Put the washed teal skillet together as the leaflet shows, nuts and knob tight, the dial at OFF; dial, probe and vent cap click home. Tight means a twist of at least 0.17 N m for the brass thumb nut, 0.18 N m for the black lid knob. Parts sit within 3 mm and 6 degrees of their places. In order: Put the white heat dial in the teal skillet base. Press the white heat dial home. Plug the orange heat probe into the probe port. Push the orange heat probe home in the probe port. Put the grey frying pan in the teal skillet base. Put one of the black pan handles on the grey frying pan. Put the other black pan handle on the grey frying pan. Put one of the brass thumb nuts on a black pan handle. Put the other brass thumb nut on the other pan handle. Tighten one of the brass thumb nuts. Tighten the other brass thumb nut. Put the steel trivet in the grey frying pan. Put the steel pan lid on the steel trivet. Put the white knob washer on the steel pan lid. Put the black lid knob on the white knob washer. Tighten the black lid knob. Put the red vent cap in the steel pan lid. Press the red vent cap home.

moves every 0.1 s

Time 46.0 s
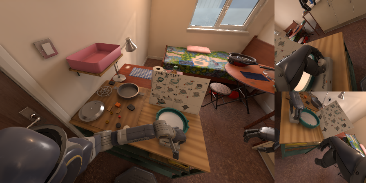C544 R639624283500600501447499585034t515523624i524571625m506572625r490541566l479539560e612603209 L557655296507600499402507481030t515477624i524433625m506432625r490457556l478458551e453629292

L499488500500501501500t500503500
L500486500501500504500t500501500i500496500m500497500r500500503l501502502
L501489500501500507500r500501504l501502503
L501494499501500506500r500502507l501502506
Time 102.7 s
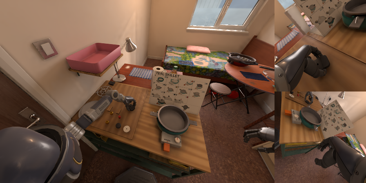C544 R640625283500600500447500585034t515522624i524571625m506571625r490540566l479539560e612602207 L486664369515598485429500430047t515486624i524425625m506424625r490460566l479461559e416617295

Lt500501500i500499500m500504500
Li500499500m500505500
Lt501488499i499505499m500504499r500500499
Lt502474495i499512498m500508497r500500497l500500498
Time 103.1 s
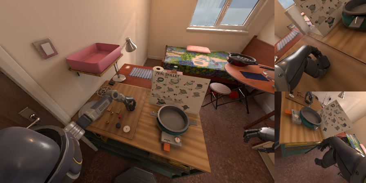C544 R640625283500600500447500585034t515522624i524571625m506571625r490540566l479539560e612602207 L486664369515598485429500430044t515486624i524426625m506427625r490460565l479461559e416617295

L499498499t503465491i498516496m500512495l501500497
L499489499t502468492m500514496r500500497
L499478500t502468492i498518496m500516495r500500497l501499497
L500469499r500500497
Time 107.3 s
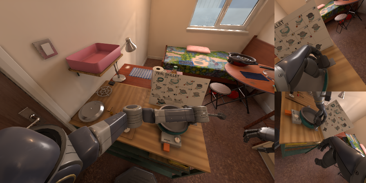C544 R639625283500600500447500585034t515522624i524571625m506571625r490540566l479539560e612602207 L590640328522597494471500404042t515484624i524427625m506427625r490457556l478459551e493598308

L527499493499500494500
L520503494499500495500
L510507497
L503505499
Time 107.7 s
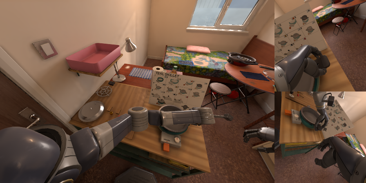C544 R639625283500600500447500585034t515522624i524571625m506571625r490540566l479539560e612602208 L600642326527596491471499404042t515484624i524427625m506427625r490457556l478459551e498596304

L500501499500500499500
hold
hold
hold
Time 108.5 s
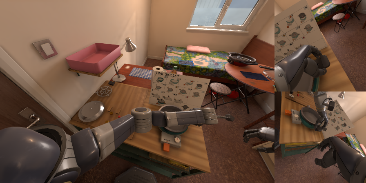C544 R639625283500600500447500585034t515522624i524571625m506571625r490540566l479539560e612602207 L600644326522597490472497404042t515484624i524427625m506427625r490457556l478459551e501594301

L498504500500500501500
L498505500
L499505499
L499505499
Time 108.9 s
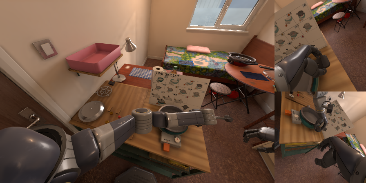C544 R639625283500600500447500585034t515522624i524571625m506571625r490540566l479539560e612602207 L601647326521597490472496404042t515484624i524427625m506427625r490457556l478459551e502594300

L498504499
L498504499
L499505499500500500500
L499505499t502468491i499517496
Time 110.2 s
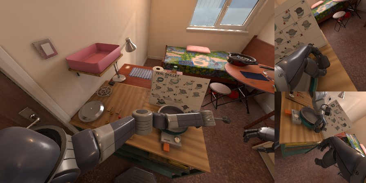C544 R639625283500600500447500585034t515522624i524571625m506571625r490540566l479539560e612602207 L600649326521597490472496404047t515487624i524424625m506424625r490457556l478459551e502595300

L487473502500500500500t500508500i500490500m500490500r500501504l500500502
L473474502500499501500t500512500i500485500m500485500r500501503l500501503
L459479506500497502500t500509500r500502507l501502506
L450486508501496502500i499493500r500501504l500501504
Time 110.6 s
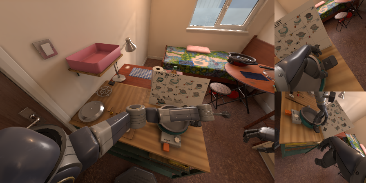C544 R639625283500600500447500585034t515522624i524571625m506571625r490540566l479539560e612602208 L590638328520598491474496403072t515497625i525410626m506410625r490459560l478460554e494596308

L447489508501496503500l500500503e462512519
L446490507500496503500r500500502l500500502e462510517
L446490508500496503500r500500502e462510513
L446490508501496503500r500500502l501500502e462511509
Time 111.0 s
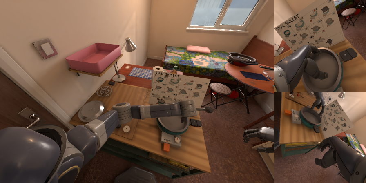C544 R639625283500600500447500585034t515522624i524571625m506571625r490540566l479539560e612602207 L568634332517598493480497402075t515499625i524408626m506409625r490459564l478460558e477602315

L447490508501496503500r500500502e463510506
L446491508500496503500l501500501e463508504
L446490508500496503500e463507503
L447490508501496503500r500500501l500501501e463507501
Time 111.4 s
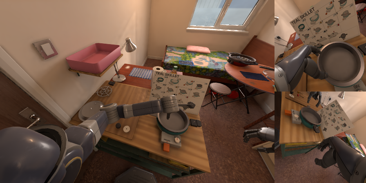C544 R639625283500600500447500585034t515522624i524571625m506571625r490540566l479539560e612602207 L545630336514599495487497401075t515499625i524408626m506409625r490459565l479460559e460606317

L447490508501497503500e463506499
L446490508500497503500e463505496
L446490508500496503500e464504494
L447490508500496503500e464503493
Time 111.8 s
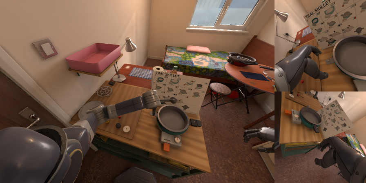C544 R640625283500600500447500585034t515522624i524571625m506571625r490540566l479539560e612602207 L522625340511599497492498400075t515499625i524408626m506409625r490460566l478461560e443608316

L447490508500496503500e464502491
L447489509500496503500e465501489
L447489509501496503500e466501487
L447490508501496503500e466501485
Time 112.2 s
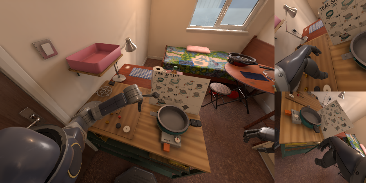C544 R640625283500600500447500585034t515522624i524571625m506571625r490540566l479539560e612602207 L500621344507600499498499400075t515499625i524408626m506409625r490460566l478461560e428609311

L447490508500496502500e467500483
L447490508500496502500e469499481
L447490508500496503500e471498481
L448489508500496503500e473497480
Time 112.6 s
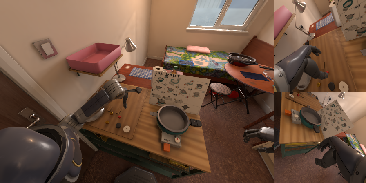C544 R640625283500600500447500585034t515522624i524571625m506571625r490540566l479539560e612602207 L480617348504600499503499400075t515499625i524408626m506409625r490459566l478461560e414609302

L449489508500496503500e475496481
L451491508500497502500e477496480
L461493506500497502500
L473495503
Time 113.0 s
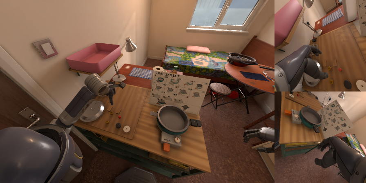C544 R640625283500600500447500585034t515522624i524571625m506571625r490540566l479539560e613602208 L457613352501600499509499400075t515499625i524408626m506409625r490459566l478461560e404608294

L487497501
L496499500
hold
hold
hold
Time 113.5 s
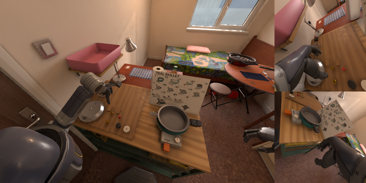C544 R640625283500600500447500585034t515522624i524571625m506571625r490540566l479539560e613602208 L453612353500600499510499400075t515499625i524408626m506409625r490459566l478461560e403608293

hold
hold
L500500500
hold
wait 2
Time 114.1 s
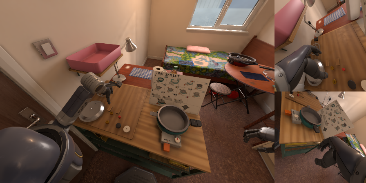C544 R640625283500600500447500585034t515522624i524571625m506571625r490540566l479539560e613602208 L454612353500600499510499400075t515499625i524408626m506409625r490459566l478461560e403608293

B499502497
B497507487
B495515474
B492524460
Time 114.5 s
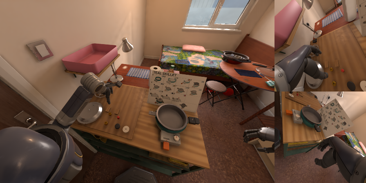C544 R639625283500600500447500585034t515522624i524571625m506571625r490540566l479539560e613602209 L453612353500600499510499400075t515499625i524408626m506409625r490459566l478461560e402608291

B490531449
B488536439
L498500499 B487541432
B487544427
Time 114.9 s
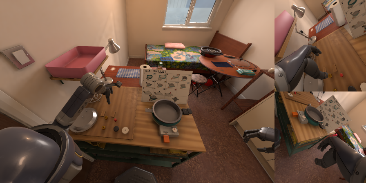C544 R639625283500600500447500585034t515522624i524571625m506571625r490540566l479539560e615602211 L453612353500600499510499400075t515499625i524408626m506409625r490459566l478461560e403608291

B487544426
B487543426
B487541430
B488538436
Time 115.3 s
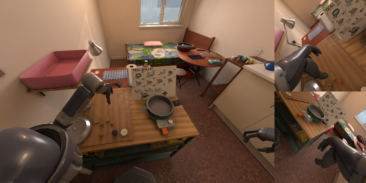C544 R640625284500600500447500585034t515522624i524571625m506571625r490540566l479539560e615602211 L454612353500600499510499400075t515499625i524408626m506409625r490459566l478461560e404608291

B489533445
B491526455
B494518468
B497511482
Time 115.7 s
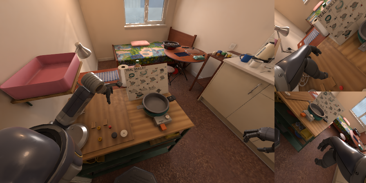C544 R640625284501600500447500585034t515522624i524571625m506571625r490540566l479539560e614602209 L454612353500600499510499400075t515499625i524408626m506409625r490459566l478461560e404608293

hold
hold
hold
hold
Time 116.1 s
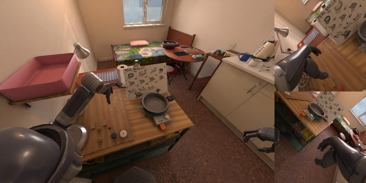C544 R640625283500600500447500585034t515522624i524571625m506571625r490540566l479539560e612602208 L454612353500600499510499400075t515499625i524408626m506409625r490459566l478461560e403608293

hold
hold
hold
hold
hold
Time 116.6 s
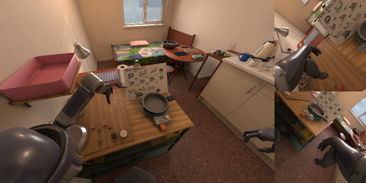C544 R640625283500600500447500585034t515522624i524571625m506571625r490540566l479539560e613602208 L454612353500600499510499400075t515499625i524408626m506409625r490459566l478461560e403608293

R499501499 L499501499
R499506499e500506501 L499506499e500507500
R499514499e500515501 L499514499e500515501
R499521499e500521501 L499522499e500521500
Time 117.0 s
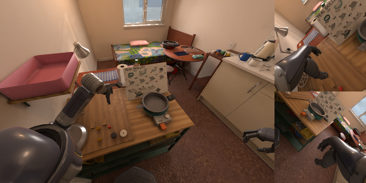C544 R640626283500600500447500585034t515522624i524571625m506571625r490540566l479539560e612602208 L454613353500600499510499400075t515499625i524408626m506409625r490459566l478461560e403608293

R500525500e499523500 L499526499e501524497
R500524499e499522500 L499524499e501523498
R499520499e500521500 L500520499e501521501
R499519499e500521501 L500520499e500520501
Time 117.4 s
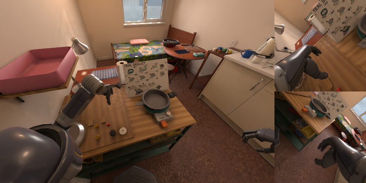C544 R640627283500600500447500585034t515522624i524571625m506571625r490540566l479539560e612602207 L454614353500600499510499400075t515499625i524408626m506409625r490459566l478461560e403609292

R499519499e500520501 L499520499e500520501
R499515499e502518500 L499515499e499517504
Re503510500 Le499509506
hold
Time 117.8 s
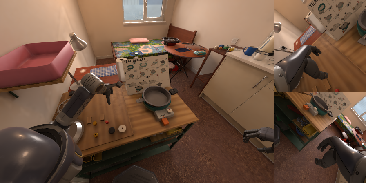C544 R640625283500600500447500585034t515522624i524571625m506571625r490540566l479539560e613601207 L454612353500600499510499400075t515499625i524408626m506409625r490459566l478461560e403608293

hold
L499501499
hold
L498501501
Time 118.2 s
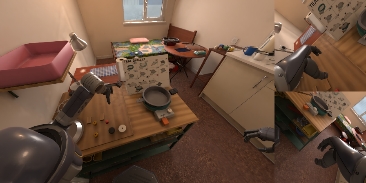C544 R640625283500600500447500585034t515522624i524571625m506571625r490540566l479539560e613601208 L454612353500600499510499400075t515499625i524408626m506409625r490459566l478461560e403608293

L494503506501499501500
L488506513501498501500
L479511523502497502500
L472515532503496503500
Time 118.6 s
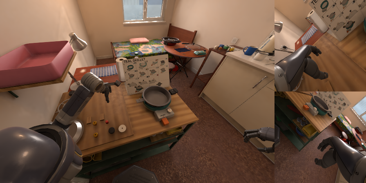C544 R640625283500600500447500585034t515522624i524571625m506571625r490540566l479539560e613601208 L450614357499600500512501401075t515499625i524408626m506409625r490459566l478461560e402609291

L469517537504496504500e496499495
L468517538504496504500
L467517537504496504500
L468517537504495504500
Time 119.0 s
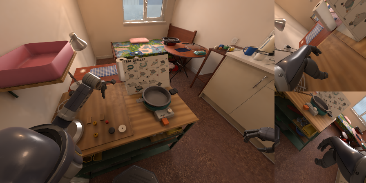C544 R640625283500600500447500585034t515522624i524571625m506571625r490540566l479539560e613601207 L435623375492600505518506402075t515499625i524408626m506409625r490459566l478461560e402608290

L468516537504495504500e500495506
L466516535503496504500
L463514530503497503500
L461512526503497502500
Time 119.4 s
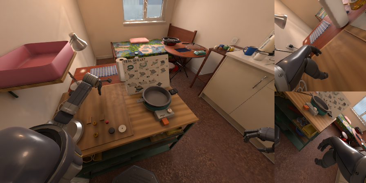C544 R640625283500600500447500585034t515522624i524571625m506571625r490540566l479539560e613602207 L423629389487599508523510403075t515499625i524408626m506409625r490459566l478461560e402606293

L459509520503497501500e496494502
R500500499 L457507515502498501500e494493500
L456506510e494494499
L457505507501499500500e494494499
